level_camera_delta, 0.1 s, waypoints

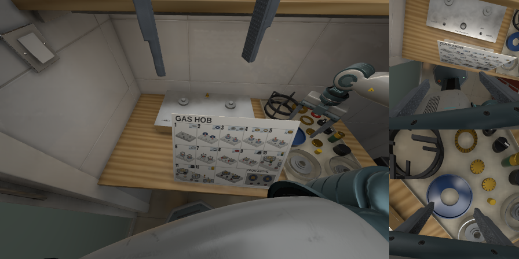R 499 488 374, 0 100 -1, 65 -1 -76, 102. L 18 89 198, 1 100 0, 96 -1 27, 128. Base. Camera 584, 0 80 60, 100 0 0

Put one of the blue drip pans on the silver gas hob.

R500537521501499500500 L500500500500500501500 B500500500
